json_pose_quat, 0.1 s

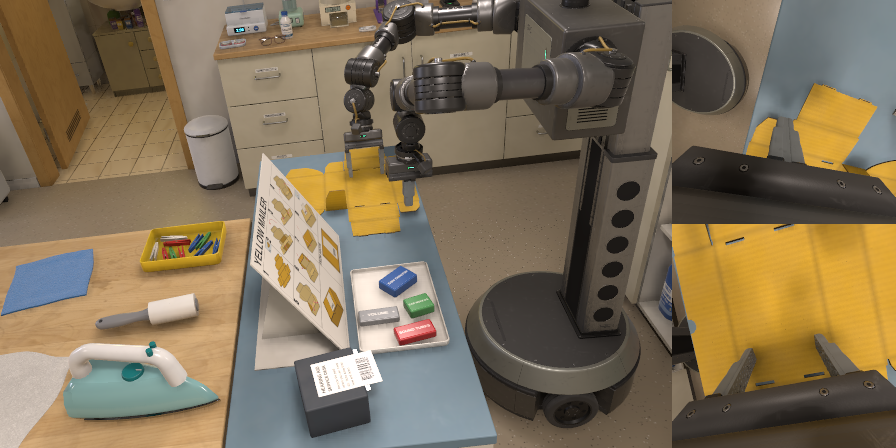R 578 -73 17, -1 37 -93, 100 3 0, 82. L 479 163 52, 5 5 -100, 99 13 5, 0. Base. Camera 600 1461 882, 5 -83 -56, -99 2 -11
{"right": {"position": [0.578, -0.073, 0.017], "rotation": [0.135, -0.685, -0.704, -0.132], "gripper": 0.082}, "left": {"position": [0.479, 0.163, 0.052], "rotation": [0.002, 0.659, 0.752, 0.034], "gripper": 0.000}, "base": [0.000, 0.000, 0.000]}

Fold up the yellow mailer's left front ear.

{"right": {"position": [0.577, -0.072, 0.001], "rotation": [0.133, -0.685, -0.704, -0.133]}, "left": {"position": [0.481, 0.173, 0.020], "rotation": [0.000, 0.658, 0.752, 0.034], "gripper": 0.001}}
